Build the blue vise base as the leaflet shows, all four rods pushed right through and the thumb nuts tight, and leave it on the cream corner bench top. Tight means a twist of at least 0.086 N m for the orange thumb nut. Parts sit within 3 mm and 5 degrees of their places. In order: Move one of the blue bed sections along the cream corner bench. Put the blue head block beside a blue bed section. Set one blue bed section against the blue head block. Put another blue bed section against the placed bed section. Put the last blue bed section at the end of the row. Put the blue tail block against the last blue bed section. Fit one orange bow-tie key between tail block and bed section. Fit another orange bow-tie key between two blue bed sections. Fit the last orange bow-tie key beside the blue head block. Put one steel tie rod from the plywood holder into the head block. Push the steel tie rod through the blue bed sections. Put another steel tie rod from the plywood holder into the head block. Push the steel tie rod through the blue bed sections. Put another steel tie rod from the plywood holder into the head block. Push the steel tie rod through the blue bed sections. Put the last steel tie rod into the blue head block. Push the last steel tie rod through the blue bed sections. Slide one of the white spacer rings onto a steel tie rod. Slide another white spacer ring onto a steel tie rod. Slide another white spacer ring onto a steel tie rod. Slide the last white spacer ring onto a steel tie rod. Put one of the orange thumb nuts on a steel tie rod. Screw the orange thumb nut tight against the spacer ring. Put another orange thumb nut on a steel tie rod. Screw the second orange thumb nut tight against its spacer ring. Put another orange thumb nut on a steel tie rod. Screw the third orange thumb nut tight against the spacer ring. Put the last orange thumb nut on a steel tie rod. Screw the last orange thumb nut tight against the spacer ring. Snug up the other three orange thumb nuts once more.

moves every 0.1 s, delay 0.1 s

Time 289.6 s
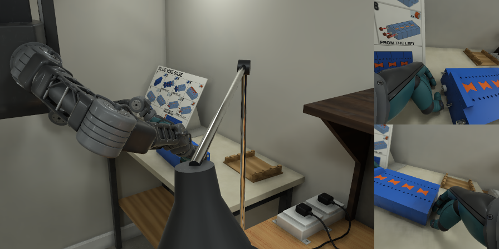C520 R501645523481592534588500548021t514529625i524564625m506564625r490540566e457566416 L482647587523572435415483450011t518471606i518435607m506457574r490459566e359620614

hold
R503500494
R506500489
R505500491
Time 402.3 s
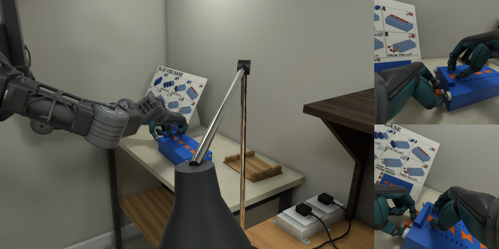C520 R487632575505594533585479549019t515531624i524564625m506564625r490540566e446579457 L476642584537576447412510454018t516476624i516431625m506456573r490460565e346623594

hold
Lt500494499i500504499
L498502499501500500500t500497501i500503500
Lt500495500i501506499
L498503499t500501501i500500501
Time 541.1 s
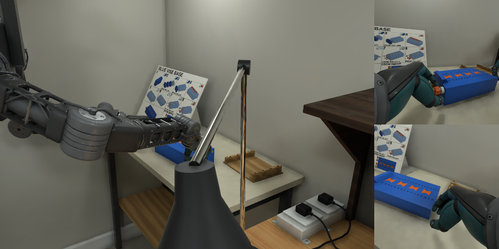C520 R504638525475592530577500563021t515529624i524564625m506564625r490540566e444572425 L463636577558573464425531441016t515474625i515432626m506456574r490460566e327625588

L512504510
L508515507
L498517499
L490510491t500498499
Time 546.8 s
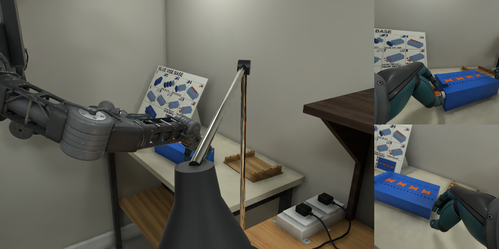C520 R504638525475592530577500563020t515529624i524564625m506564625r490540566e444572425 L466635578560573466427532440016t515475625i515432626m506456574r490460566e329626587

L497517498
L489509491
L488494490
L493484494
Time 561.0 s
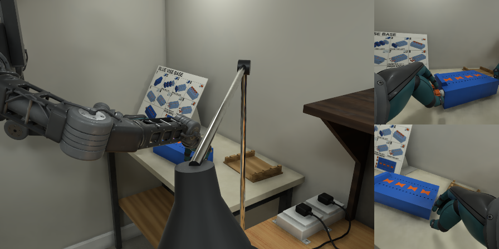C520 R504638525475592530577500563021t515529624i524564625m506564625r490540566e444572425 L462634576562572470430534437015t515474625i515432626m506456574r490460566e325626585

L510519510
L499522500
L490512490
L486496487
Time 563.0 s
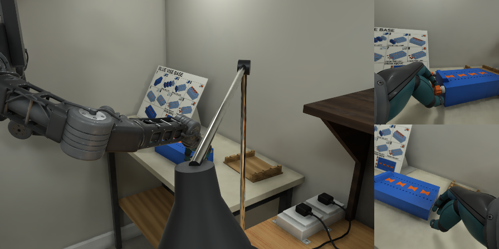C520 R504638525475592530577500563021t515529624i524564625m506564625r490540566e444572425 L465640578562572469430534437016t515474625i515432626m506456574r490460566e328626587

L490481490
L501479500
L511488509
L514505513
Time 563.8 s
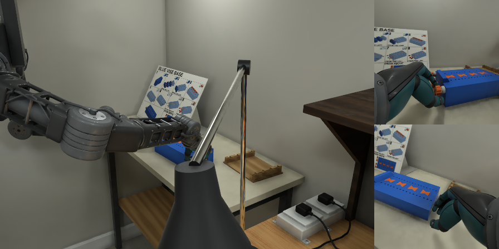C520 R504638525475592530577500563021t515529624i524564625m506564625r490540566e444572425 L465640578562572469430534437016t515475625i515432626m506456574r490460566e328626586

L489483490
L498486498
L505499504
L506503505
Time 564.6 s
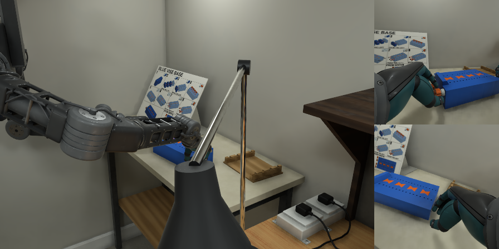C520 R504638525475592530577500563021t515529624i524564625m506564625r490540566e444572425 L463637576562572470430534437015t515474625i515432626m506456574r490460566e326626585

L502493502500501500500
L505489504
L508501508
L508517508
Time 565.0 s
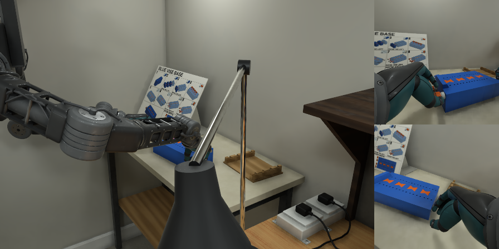C520 R504638525475592530577500563021t515529624i524564625m506564625r490540566e444572425 L464634578562572469429534438017t515476625i515432626m506456574r490460566e327626587

L499520499
L489512490500500499500
L485496486
L489482490
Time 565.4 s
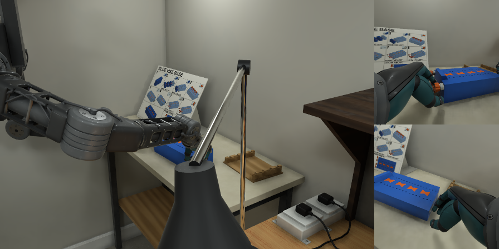C520 R504638525475592530577500563021t515529624i524564625m506564625r490540566e444572425 L463641576562572469429534438016t515474625i515431626m506456574r490460566e326626585

L501479501
L511487510
L515504513
L511519510
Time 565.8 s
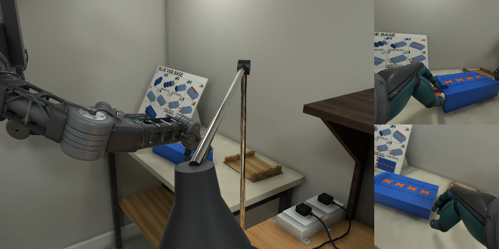C520 R504638525475592530577500563021t515529624i524564625m506564625r490540566e444572425 L464634577563572469430535438017t515475625i515432626m506456574r490460566e326626586

L499521500
L488513490e487500493
L485496487e487500494
L489481490
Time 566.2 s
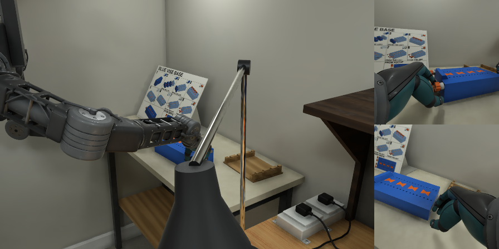C520 R504638525475592530577500563021t515529624i524564625m506564625r490540566e444572425 L462641576562572469429534438016t515474625i515430626m506456574r490460566e326626585

L501479500
R500499500 L512488509
L515504514
L511518510
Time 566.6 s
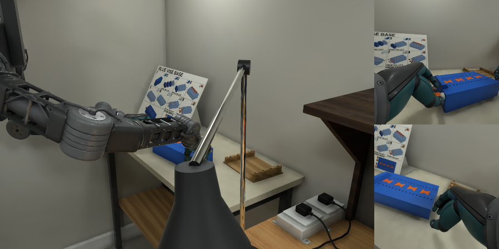C520 R504638525475592530577500563021t515529624i524564625m506564625r490540566e444572425 L465635578562572469429535438016t515475625i515432626m506456574r490460566e328626587

L499521500
L488513490
L485496487
L489481490
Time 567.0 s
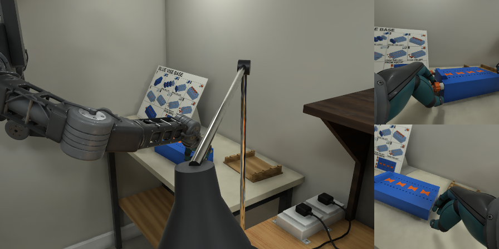C520 R504638525475592530577500563021t515529624i524564625m506564625r490540566e444572425 L462641576562572469429534438016t515474625i515431626m506456574r490460566e326626585

L501479501
L512488510
L515504513
L511518510
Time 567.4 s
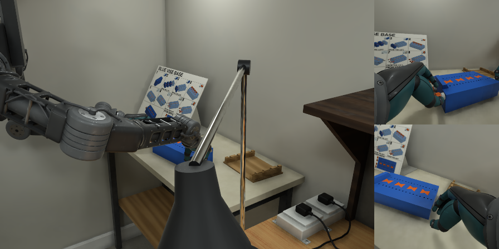C520 R504638525475592530577500563021t515529624i524564625m506564625r490540566e444572425 L465635578562572469429535438017t515475625i515432626m506456574r490460566e328626586

L499521499e497500499
L488513490e487500493
L485496487e486500492
L489482490e492500496
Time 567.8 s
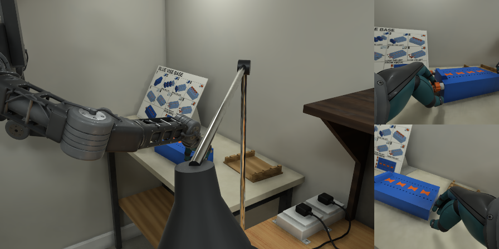C520 R504638525475592530577500563021t515529624i524564625m506564625r490540566e444572425 L462641576562572469429534438016t515474625i515430626m506456574r490460566e326626585

L501479500e504499505
L511487510e513499511
L515504513e514499509
L511519510e508500503
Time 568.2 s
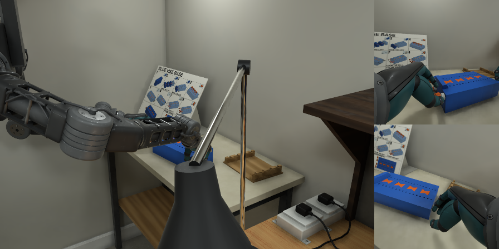C520 R504638525475592530577500563021t515529624i524564625m506564625r490540566e444572425 L464634577563572469430535438017t515476625i515432626m506456574r490460566e326626586

L499521500
L489513490
L485496486
L489481490
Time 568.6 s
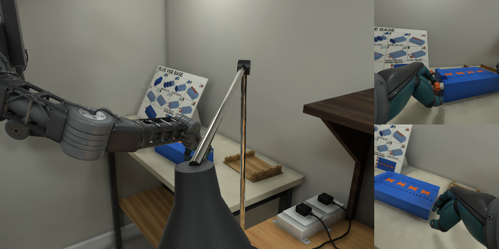C520 R504638525475592530577500563021t515529624i524564625m506564625r490540566e444572425 L463641576562572469429534438016t515474625i515431626m506456574r490460566e326626585

L501479501
L511488510
L515504513
L511518510
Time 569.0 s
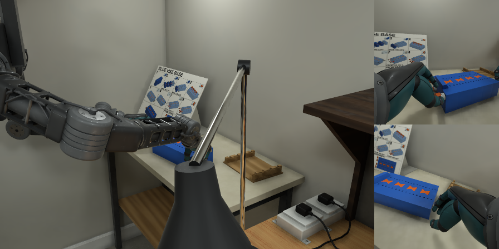C520 R504638525475592530577500563021t515529624i524564625m506564625r490540566e444572425 L464634577563572469430535438017t515476625i515432626m506456574r490460566e326626586

L500521500
L489513490
L484497486
L489482490
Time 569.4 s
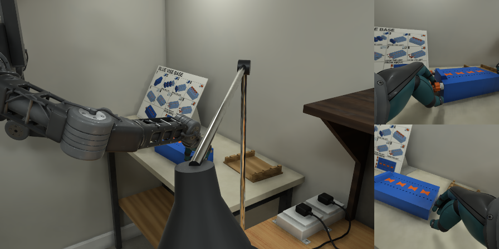C520 R504638525475592530577500563021t515529624i524564625m506564625r490540566e444572425 L463641576562572469429534438016t515474625i515431626m506456574r490460566e326626584

L501479501
L512487510
L515504513
L511518510
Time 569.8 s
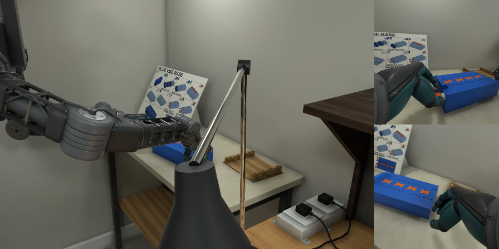C520 R504638525475592530577500563021t515529624i524564625m506564625r490540566e444572425 L464634577563572469430535438017t515476625i515432626m506456574r490460566e326626585

L499521500e497500500
L488513490e487500493
L485496487
L489481490
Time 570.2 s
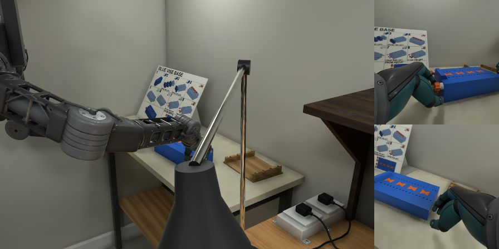C520 R504638525475592530577500563021t515529624i524564625m506564625r490540566e444572425 L462641576562572469429534438016t515474625i515430626m506456574r490460566e326626585

L501479500
L511488510
L515504513
L511518510
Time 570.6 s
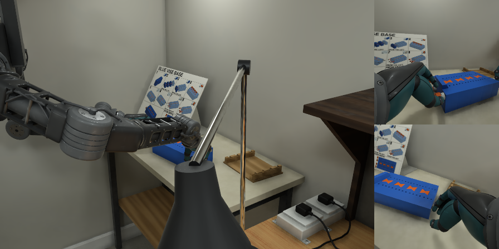C520 R504638525475592530577500563021t515529624i524564625m506564625r490540566e444572425 L464635578562572469429535438017t515476625i515432626m506456574r490460566e328626586

L500521500
L489513490
L485496486
L489481490
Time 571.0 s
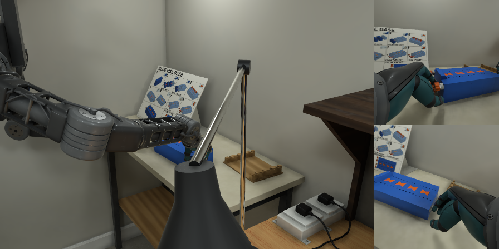C520 R504638525475592530577500563021t515529624i524564625m506564625r490540566e444572425 L463641576562572469429534438016t515474625i515431626m506456574r490460566e326626584

L501479501
L511488510
L515504513
L511518510
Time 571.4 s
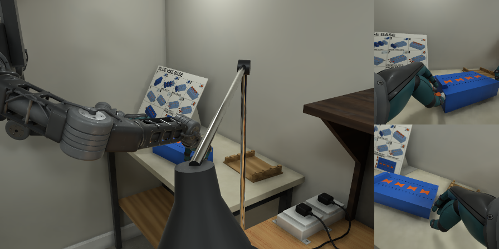C520 R504638525475592530577500563021t515529624i524564625m506564625r490540566e444572425 L464634577563572469430535438016t515475625i515432626m506456574r490460566e326626585

L499521500
L488513490
L485496486e486500494
L489483489e492499499
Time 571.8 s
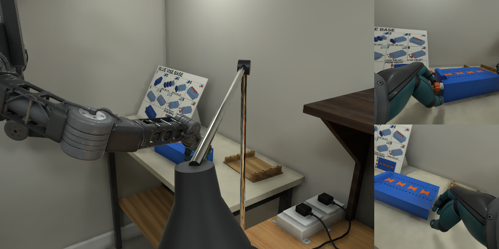C520 R503638525475592530577500563021t515529624i524564625m506564625r490540566e444572425 L462640576562572469430535438016t515474625i515431626m506456574r490460566e324626583

L498487499e500500503
L506499505e506500505
L506503506e506500505
Le502500502
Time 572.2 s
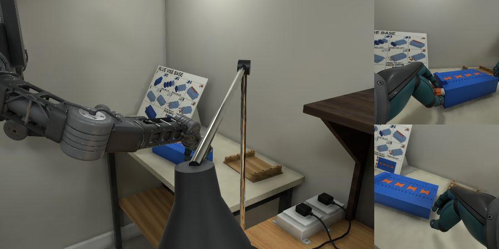C520 R504638525475592530577500563021t515529624i524564625m506564625r490540566e444572425 L462637576562572469429535438016t515475625i515432626m506456574r490460566e325626585

hold
hold
hold
R504497496 L501500501494500507500
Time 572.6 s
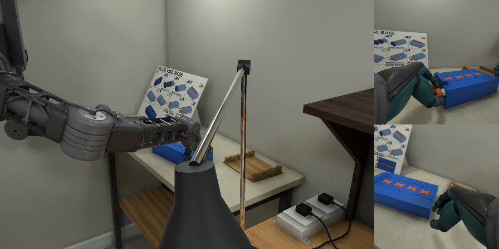C520 R504638525475592530577500563021t515529624i524564625m506564625r490540566e444572425 L462637576562572469430535438016t515475625i515432626m506456574r490460566e325626585

R507493491 L502501501487499515500
R507484488 L503500502485499518500
R502475485 L502500501484499518500
R495467483 L500501501484499518500
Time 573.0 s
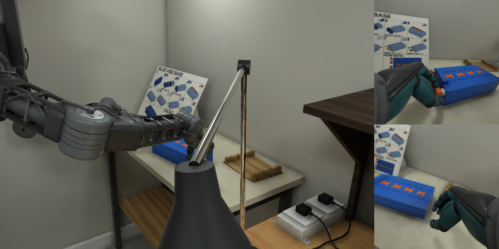C520 R506631520476592530577500563021t515529624i524564625m506564625r490540566e443569421 L463638576546576454426504433015t515474625i515432626m506456574r490460566e334625590

R490462483e494480476 L500501500485499517500
R490463485 L501500501491500511500
R491471488
R494484493
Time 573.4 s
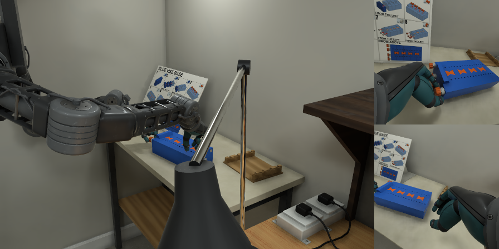C520 R502618514476592530577500563021t515529624i524564625m506564625r490540566e441563413 L462638576533575443427482434015t515474625i515432626m506456574r490460566e340625591

L499500500
hold
hold
hold
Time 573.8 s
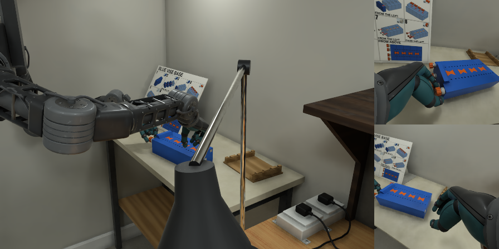C520 R501615513475592530577500563021t515529624i524564625m506564625r490540566e440562411 L462638576533576444427483434015t515474625i515432626m506456574r490460566e341625591

hold
L500499500500499499500
hold
Lt500494500i500505500
hold
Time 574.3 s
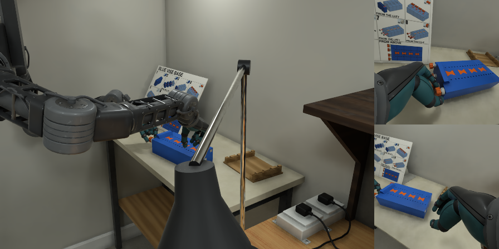C520 R501615513475592530577500563021t515529624i524564625m506564625r490540566e440562411 L462638576534575444428483433015t515474625i515432626m506456574r490460566e340625591

Lt500494500i500505500
Lt500499500i500506500
L500500500501500499500t500495499i500505499
Lt501487496i502511496m500501498r500499498
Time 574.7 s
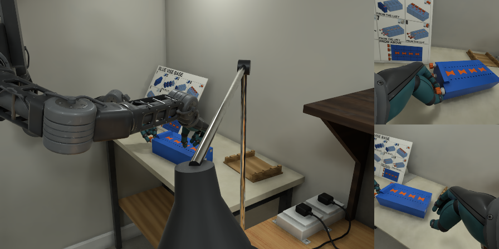C520 R501615513475592530577500563021t515529624i524564625m506564625r490540566e440562411 L462637576534575444428483433009t515470625i515437626m506456574r490460566e340625591

Lt502479493i503517493m500500497r500500497
Lt502479492i503519492m500500497r500500497
Lt502479493i503520493m500500497r500500497
L500500500501500499500m500500497r500500497
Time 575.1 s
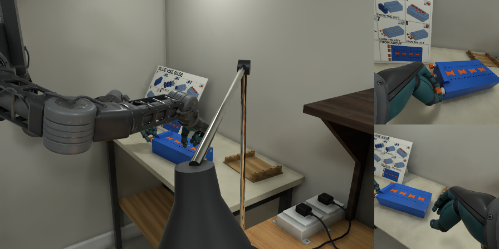C520 R501615513475592530577500563021t515529624i524564625m506564625r490540566e440562411 L462638576535576445427485433006t515468624i515438625m507456571r490460563e340625591

L500500500505500495500m500500497r500500497
L499500499510500490500m500500497r500499497
L498500498512500487500
L498500498513500486500m500500497r500499498
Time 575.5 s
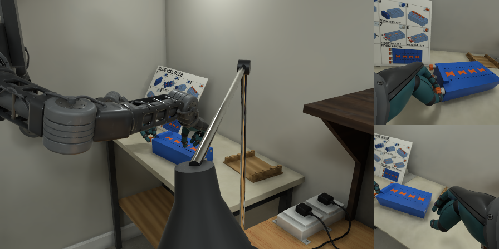C520 R501615513475592530577500563021t515529624i524564625m506564625r490540566e440562411 L462638576541577450427495432006t515468624i515439625m507456568r490459559e337625590

L498501499513500486500
L498501499512500486500m500500497r500499498
L498501499512500486500
L498501499513500486500e484500489
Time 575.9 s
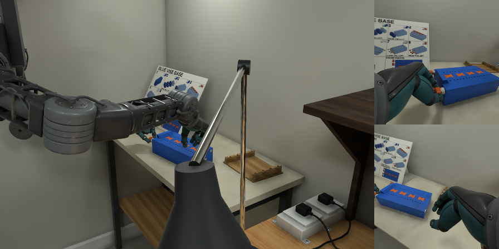C520 R501615513475592530577500563021t515529624i524564625m506564625r490540566e440562411 L462638576556575464428522434006t515468624i515439626m507456565r490458557e328626586

L498501499513499486500e486499492
L498501499512500487500
L499500498507500492500e493500490
hold
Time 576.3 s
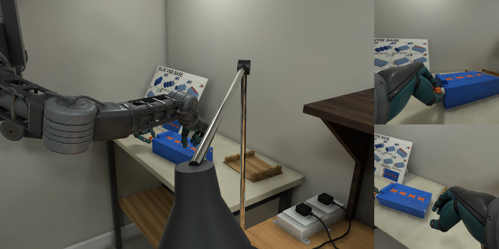C520 R501615513475592530577500563021t515529624i524564625m506564625r490540566e440562411 L462638576572567479436550441006t515468624i515438626m507456563r490458556e321626580

hold
L500500500
L500500500t501485495i503516494m500499499r500499500
Lt500495499i501505499m500499500r500499500
Lt500501500i500499500m500501500r500501500
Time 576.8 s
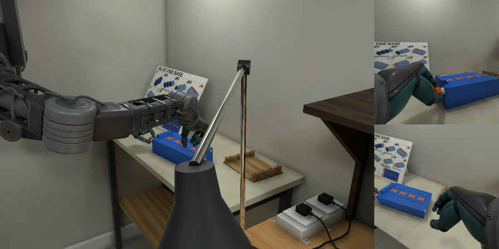C520 R501615513475592530577500563021t515529624i524564625m506564625r490540566e440562411 L462638576572566479437550441006t515468624i515438626m507456563r490457556e321626580

Lt500503500i499497500m500501501r500501500
Lt500505500i499495500
Lt500505500i500495500m500499504r500501504
Li500497500m500500504r500501505
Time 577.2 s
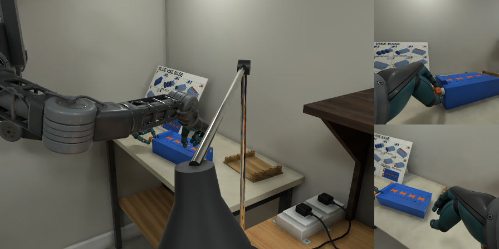C520 R501615513475592530577500563021t515529624i524564625m506564625r490540566e440562411 L462637576572566479437550441013t515472625i515433626m507456564r490458556e321626580

Lt500501500m499501508r500501505
Lr500501506
Lm500500505
hold
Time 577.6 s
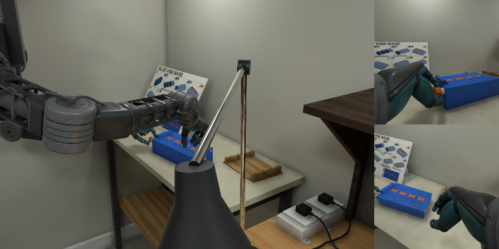C520 R501615513475592530577500563021t515529624i524564625m506564625r490540566e440562411 L462637576572566479437550441016t515474625i515431626m506457573r490460565e321626580

Lr500500501
Lr500500501
Li500501500
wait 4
L501499501493501508500
L502497502487502515500
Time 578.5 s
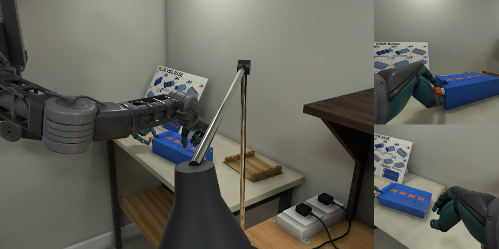C520 R501615513475592530577500563021t515529624i524564625m506564625r490540566e440562411 L462638576571567479436549440015t515474625i515432626m507457574r490460566e321626580

L504490505490501512500
L505487505
L506502505
L507517507
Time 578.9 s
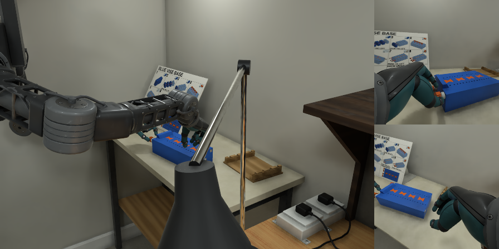C520 R501615513475592530577500563021t515529624i524564625m506564625r490540566e440562411 L463634577562572469430533436017t515476625i515432626m507457574r490460566e327624592

L500520501t500498499
L490511491
L486495486
L489481490
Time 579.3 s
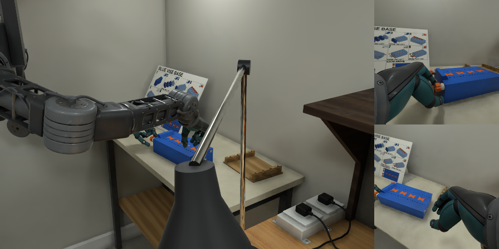C520 R501615513475592530577500563021t515529624i524564625m506564625r490540566e440562411 L461641576562573470430533436016t515474624i515431626m507457574r490460566e326625590

L501479501i500502499
L511488510i500502499
L514505512
L510519509
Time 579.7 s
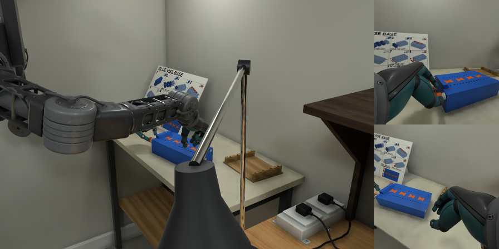C520 R501615513475592530577500563021t515529624i524564625m506564625r490540566e440562411 L463634577562572470430533436016t515475624i515432625m507457574r490460566e327625590

L499521500t499499500
L490512491e489501494
L486495487e488500497
L490481491e493500500
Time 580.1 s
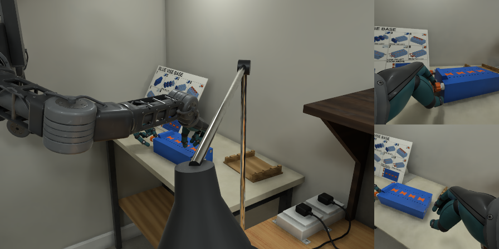C520 R501615513475592530577500563021t515529624i524564625m506564625r490540566e440562411 L462641576562573470430533436016t515474624i515431626m507456574r490460566e326625589

L501479500
L511488509
L514505513
L510519510
